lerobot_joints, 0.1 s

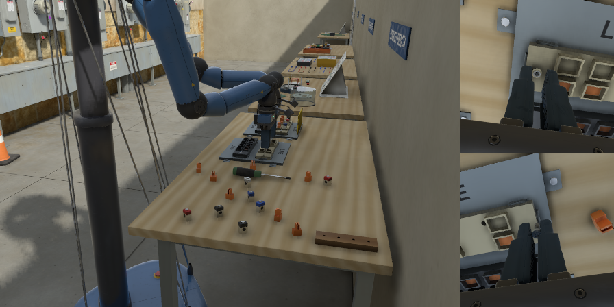R joints -17 10 91 0 -101 -127, 482 -96 74, 0 0 -100, -60 -80 0, 9. L joints -16 30 58 0 -88 160, 591 74 57, 0 0 -100, -58 -81 0, 14. Torso joints 818. Base. Camera -138 -1402 564, 32 88 -34, 94 -34 0
{"right_j1.pos": -16.7, "right_j2.pos": 10.2, "right_j3.pos": 90.9, "right_j4.pos": -0.2, "right_j5.pos": -101.3, "right_j6.pos": -126.6, "right_grip.pos": 10, "left_j1.pos": -15.5, "left_j2.pos": 30.2, "left_j3.pos": 58.0, "left_j4.pos": 0.0, "left_j5.pos": -88.3, "left_j6.pos": 159.7, "left_grip.pos": 14, "t1.pos": 818.3, "forward.pos": 0.0, "left.pos": 0.0, "turn_left.pos": 0.0}

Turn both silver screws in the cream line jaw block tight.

{"right_j1.pos": -18.4, "right_j2.pos": 11.0, "right_j3.pos": 88.0, "right_j4.pos": 0.2, "right_j5.pos": -98.9, "right_j6.pos": -126.3, "right_grip.pos": 1, "left_j1.pos": -15.6, "left_j2.pos": 30.2, "left_j3.pos": 58.1, "left_j4.pos": 0.0, "left_j5.pos": -88.4, "left_j6.pos": 159.8, "left_grip.pos": 14, "t1.pos": 818.3, "forward.pos": 0.1, "left.pos": -0.2, "turn_left.pos": 0.0}
